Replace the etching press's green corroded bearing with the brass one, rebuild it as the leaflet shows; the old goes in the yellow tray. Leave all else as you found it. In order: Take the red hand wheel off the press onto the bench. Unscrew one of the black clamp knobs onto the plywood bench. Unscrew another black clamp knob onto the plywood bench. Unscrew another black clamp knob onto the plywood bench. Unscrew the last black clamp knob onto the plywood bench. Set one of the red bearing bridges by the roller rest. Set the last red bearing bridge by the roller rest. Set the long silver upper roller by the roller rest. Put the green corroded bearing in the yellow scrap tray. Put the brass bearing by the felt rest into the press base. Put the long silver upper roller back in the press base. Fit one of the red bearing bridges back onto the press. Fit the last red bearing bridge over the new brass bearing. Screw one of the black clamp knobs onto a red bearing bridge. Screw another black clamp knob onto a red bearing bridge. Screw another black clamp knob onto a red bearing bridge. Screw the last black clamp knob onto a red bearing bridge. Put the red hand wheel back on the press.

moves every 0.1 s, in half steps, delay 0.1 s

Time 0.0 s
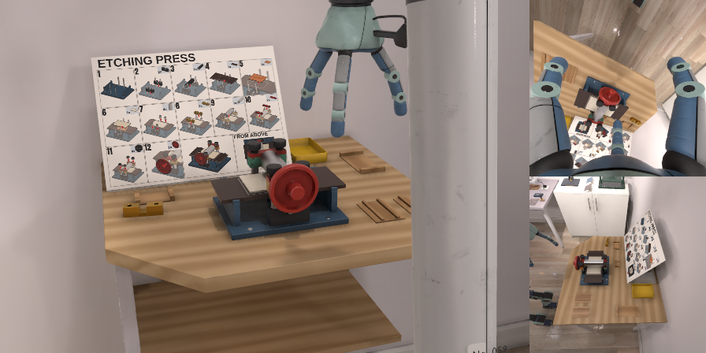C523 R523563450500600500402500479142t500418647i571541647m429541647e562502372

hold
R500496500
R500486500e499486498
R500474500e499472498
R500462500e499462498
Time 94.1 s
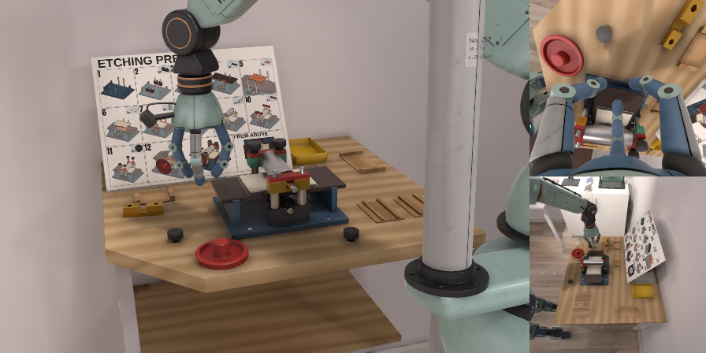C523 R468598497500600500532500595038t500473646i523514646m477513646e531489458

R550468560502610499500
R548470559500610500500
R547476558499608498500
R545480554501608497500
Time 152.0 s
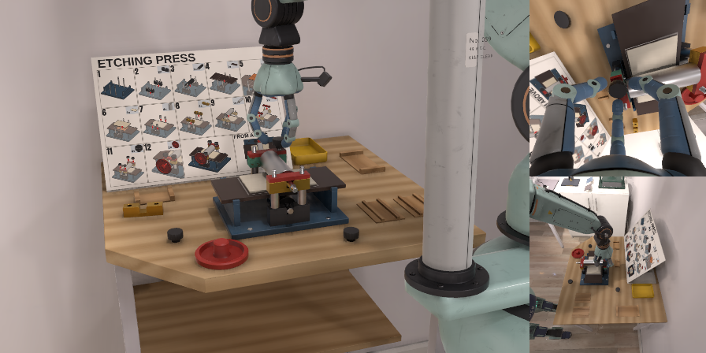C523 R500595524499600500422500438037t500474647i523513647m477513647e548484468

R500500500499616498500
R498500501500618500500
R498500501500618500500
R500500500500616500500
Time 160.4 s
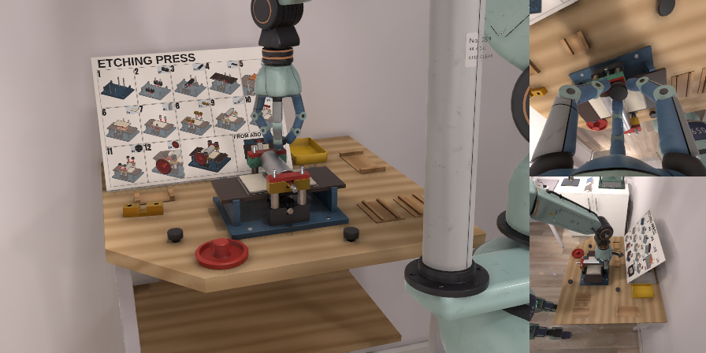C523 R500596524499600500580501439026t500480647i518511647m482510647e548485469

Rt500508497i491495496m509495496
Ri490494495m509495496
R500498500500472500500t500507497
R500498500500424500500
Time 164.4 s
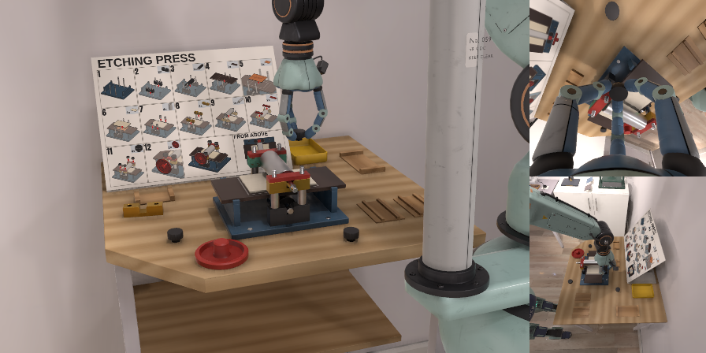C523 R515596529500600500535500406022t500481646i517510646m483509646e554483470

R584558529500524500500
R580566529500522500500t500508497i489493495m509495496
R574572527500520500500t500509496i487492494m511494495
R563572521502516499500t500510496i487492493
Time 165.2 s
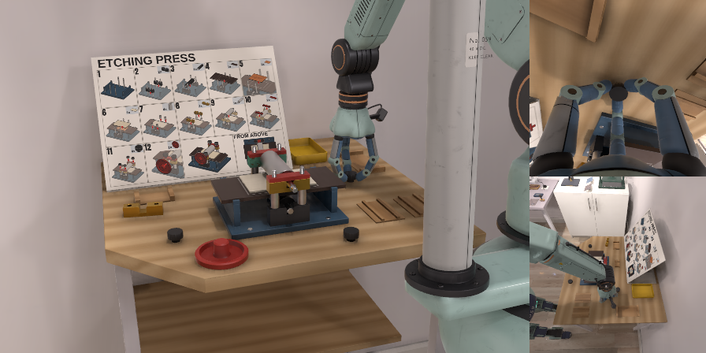C523 R539623538499600500513500401022t500482646i517510646m483509646e561494485

Rt500506498i491494496m508497497
R500500500
hold
R500502500
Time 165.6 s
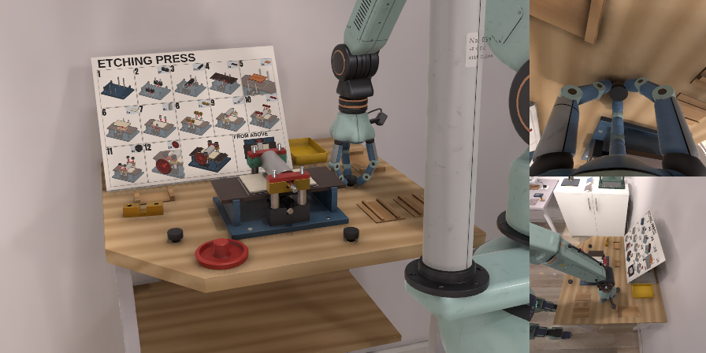C523 R539624538499600501513501401022t500481646i517510646m483509646e561495485

Rt500503499i495497498m504498499
Rt500499500i499500500m500499500
Rt500498500i502501500m498501500
Rt500496500i504502500m496502500
Rt500493500i506503500m494504500
R500500500500502500500i505503500
Ri503502500m497502500
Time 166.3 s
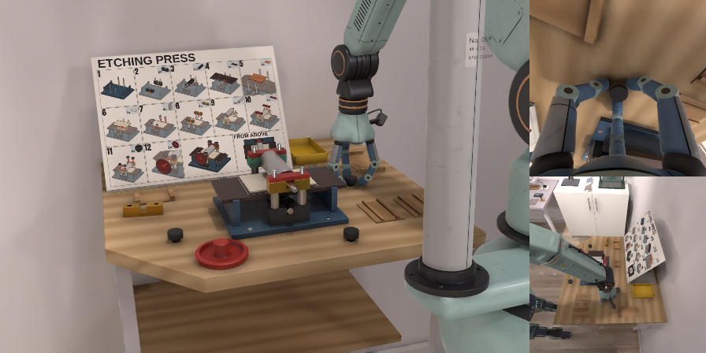C523 R539624538499600500512501401036t500474647i523513646m478513646e561495485

hold
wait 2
R500486500
R500470500500502500500t500494500i505503500m495504500
R495456498500514500500t500482500i515509500m484509500
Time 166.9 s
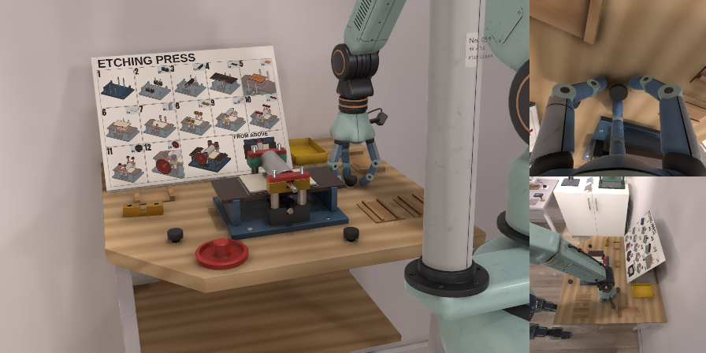C523 R539621538499600501511501401040t500472647i525514646m476514646e561493484

R488448497499532498500t500471500i525515500m475515500
R464440493499560498500t500475500i522513500m477513500
R437434488500582500500
R420434485500588500500
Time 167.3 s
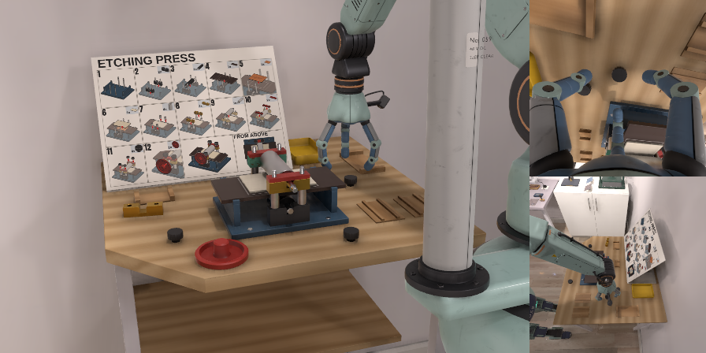C523 R534610536500600501477501403094t500444647i547527647m453527647e560487477

R413438483498590501500
R411442484498588501500
R408446483500588500500i501500500
R406454482500594500500
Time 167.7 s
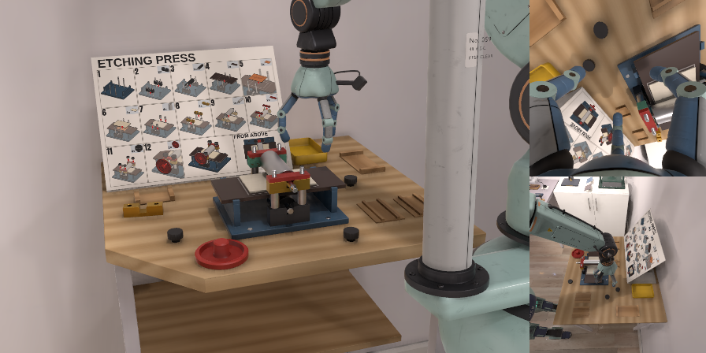C523 R514596533500600501421500439101t500441647i550529647m449529646e553484471

R407462482498596501500
R423478485499588503500
R445494491501576502500
R469508495500556500500
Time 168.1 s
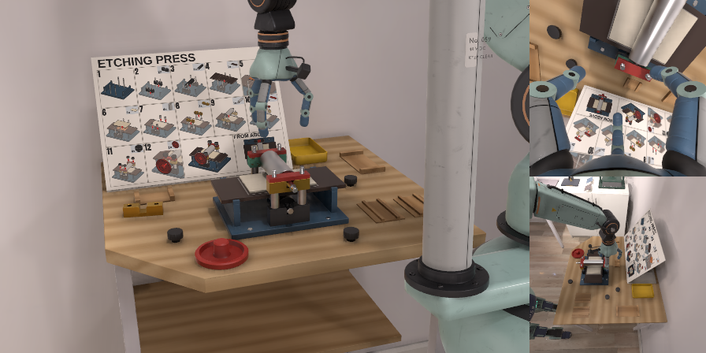C523 R496589529500600500400500502101t500441647i551529647m449529646e546487470

R483512497500538500500
R495510498500518500500
hold
hold
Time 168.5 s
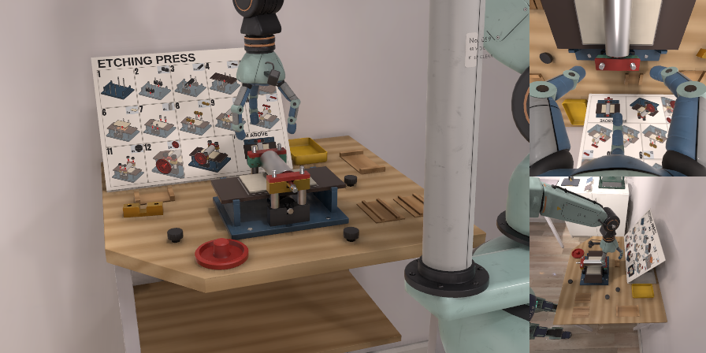C523 R492591528500600500403500526101t500441647i551529647m449529646e544489470

R501512502499500503500
R501524502
R501536502
R500542500
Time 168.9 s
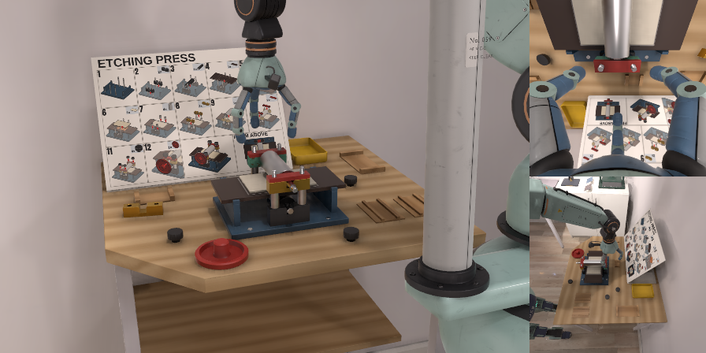C523 R493594529499600500403499526101t500441647i551529647m449529646e543490472

R500538500
R500522500
R500510500
hold
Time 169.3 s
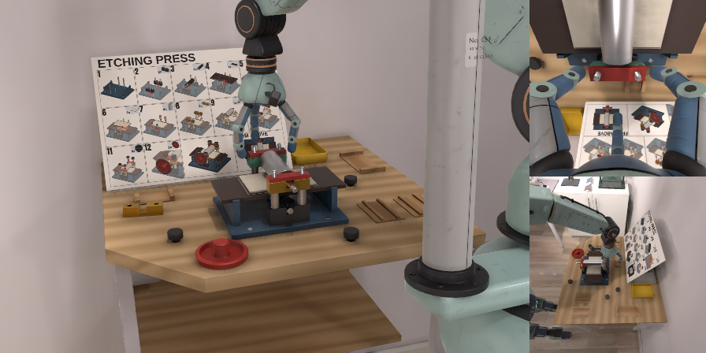C523 R493601529499600500403499526101t500441647i551529647m449529646e542493473

hold
Rt500512500i490494500m511494500
R500500500500502500500
Ri490494500m511494500
Rt500494500i499500500
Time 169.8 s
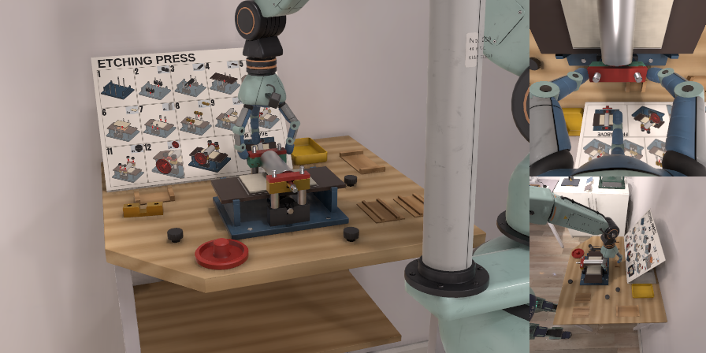C523 R493601529499600500404499527085t500449647i545526647m458525646e542493473

Rt500499500i494496500m504498500
Rt500505499i488492498m509495498
Rt500511499i483490497m512493497
Ri485491497m510494498
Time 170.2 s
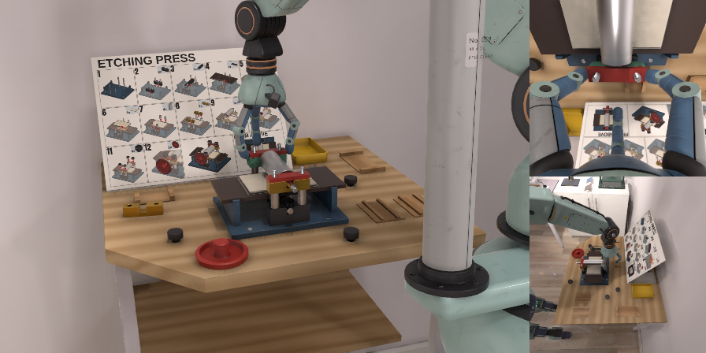C523 R492601529499600500404499527078t500447647i541525646m465520646e542493473

R501500502t500516498i481488496m511494498
Rt500516498i482487496
Ri482486496
Ri482485496
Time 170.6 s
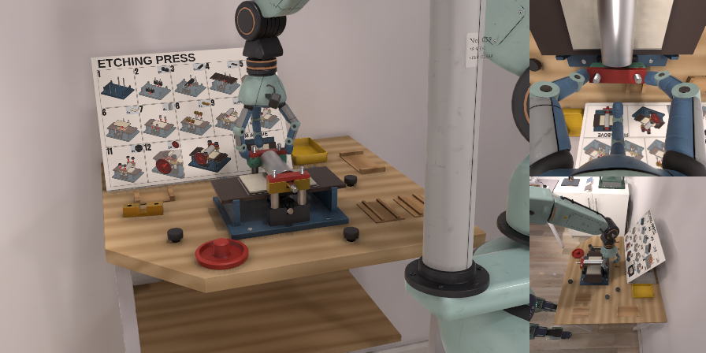C523 R493601528499600500404499527067t500449646i540526646m477514643e542493473

hold
R499496503
R500488500
R500476500
R500466500i483484496
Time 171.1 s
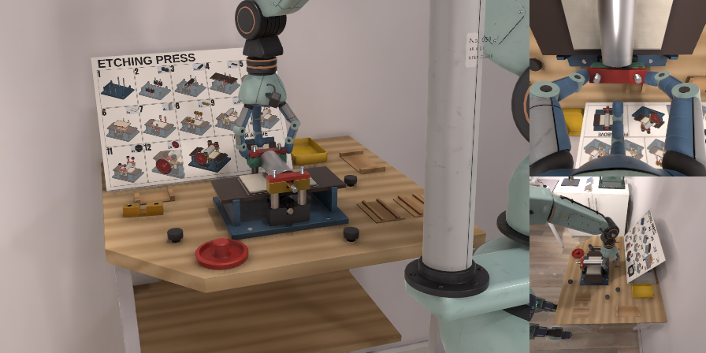C523 R493599528499600500404499527066t500450646i540526646m478513643e543491472

R511464499
R530468497
R556480492i486481496
R581496489
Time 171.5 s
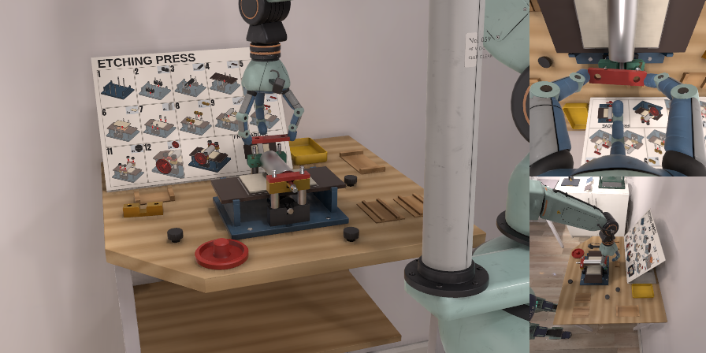C523 R497593528499600500404499527065t500450646i537528646m478513643e548486469

R598510487i488480496
R601518486
R601524486
R600528486
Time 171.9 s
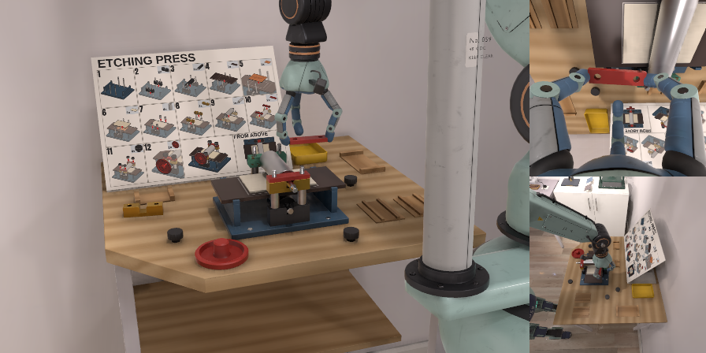C523 R521597524499600500404499527065t500449646i537527646m478513643e558479467

R598532487i489479496
R598534487
R598536487
R595538486
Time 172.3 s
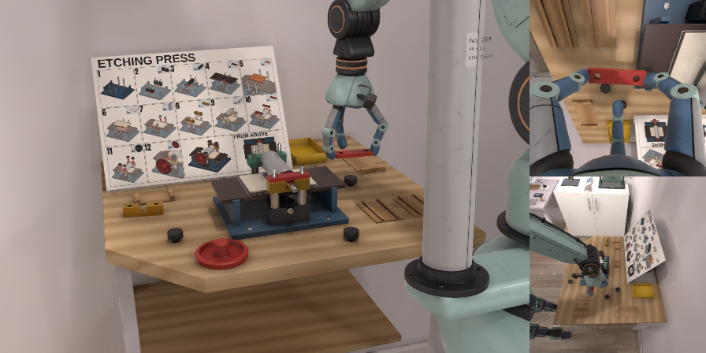C523 R543604522499600500404499527066t500449646i538526646m478513643e567477468

R592540488
R585542489
R566538491
R540528495
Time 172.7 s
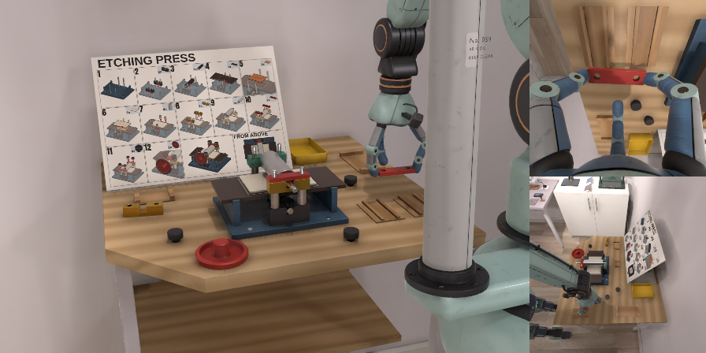C523 R560612519499600500404499527066t500449646i538526646m478513643e573478472

R519518498i489479496
hold
hold
R500498500
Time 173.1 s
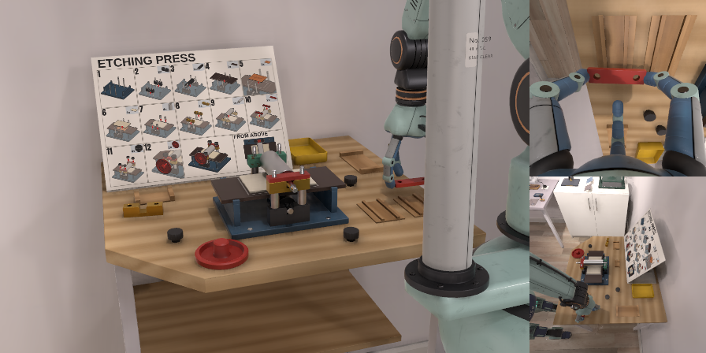C523 R564616519499600500404499527066t500449646i540525647m478513643e574479474

hold
R502504499
R503512501
R505522502500498500500
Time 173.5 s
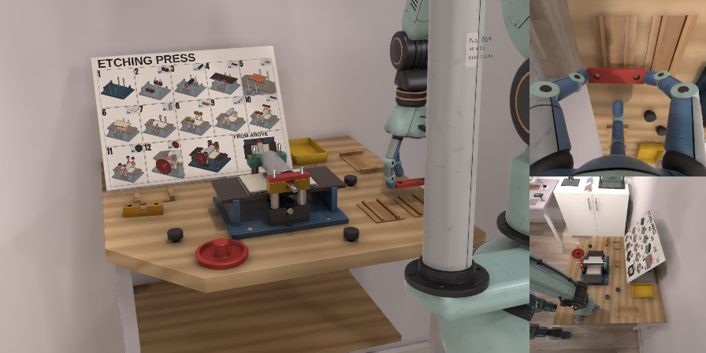C523 R564617519499600500404499527066t500449646i540525647m478513643e574480475

R509532500500496500500
R509532500499496498500
R504522500
R500512500
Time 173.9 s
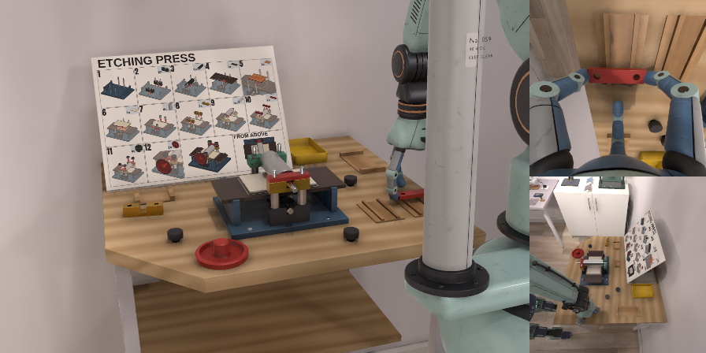C523 R566623519500600500403500525066t500449646i540525647m478513643e574484479

R500506500
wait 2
Rt500508500i492492499
Rt500499500i499500500
Rt500498500i502501500m498501500
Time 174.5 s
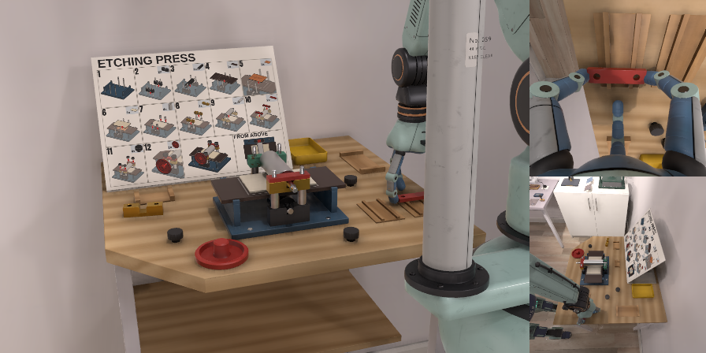C523 R566624519500600500403500525067t500448647i540526647m478513643e574484479

Rt500496500i504501500m496502500
Rt500490500i510503500m484509502
Rt500487500i514505500m475514503
Rt500494500i508503500m477513503
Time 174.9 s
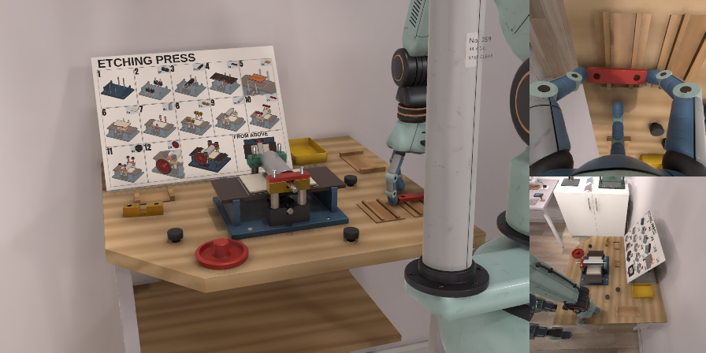C523 R566624519500600500403500525083t500441647i546528647m470518644e574484479

Rt500503500i503501500m485509501
Ri503501499m493504500
hold
Ri503502499m498501500
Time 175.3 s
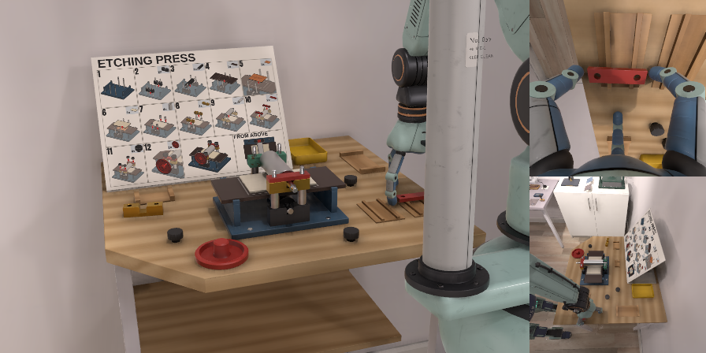C523 R566624519500600500403500525101t500441647i550528646m449529647e574484479

Ri503502500
hold
Ri503503500
hold
R500494500
R500482500i504503500
R490468493501494502500i501501500
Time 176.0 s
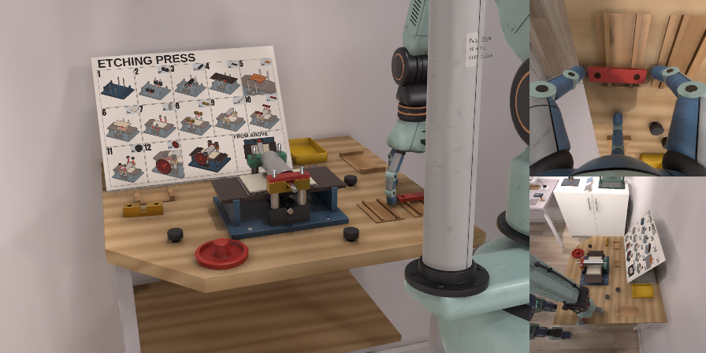C523 R566622519500600500403500525103t500441647i553531646m449530647e574483478

R473456484501486502500i499499500
R453452471500478500500
R435452460499470498500i498499500
R423452454498464501500
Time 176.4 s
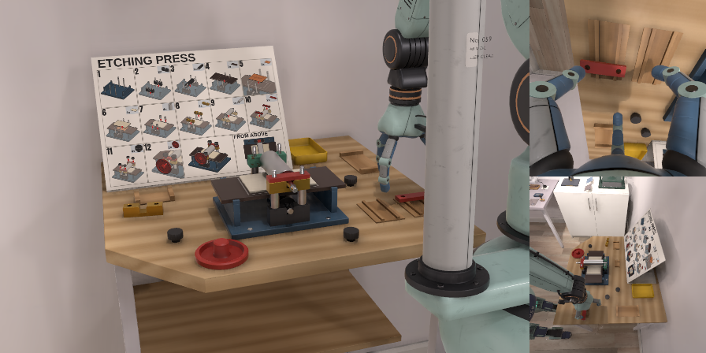C523 R556612513500600500400500509102t500441647i552530646m449529647e571476468

R420454451498462501500
R420456451498460501500
R419460450498460501500
R416462449498460501500
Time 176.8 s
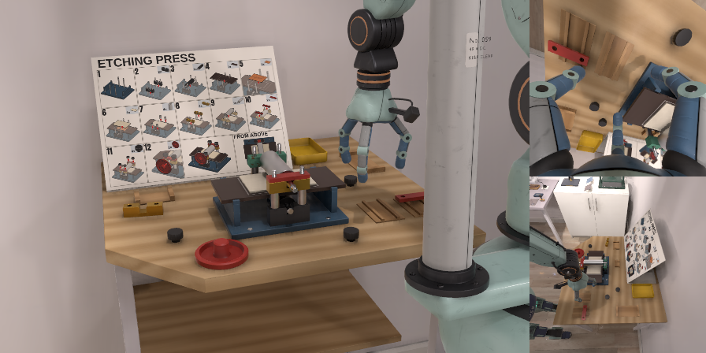C523 R536601501500600500403500475102t500441647i551530646m449529647e566470457

R416462449498460501500
R417464450499460503500
R417466450499460503500
R417470450498460501500
